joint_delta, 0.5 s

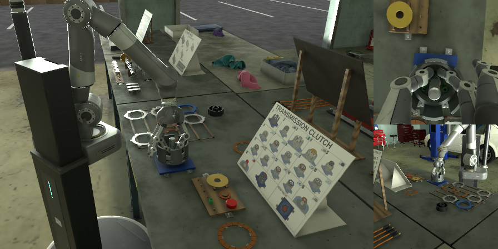R joints 39 -1 -12 137 -42 49 171, 215 -338 930, -19 -28 -94, -83 55 0, 7, tips 0 -17 175, 30 95 177, 0 13 178, -30 95 177. Torso joints 672. Base. Camera -611 -1086 1601, 69 57 -45, 64 -77 0

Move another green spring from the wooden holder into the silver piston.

R501505499500501494502493t500507497m500489496r500500500 B500500500
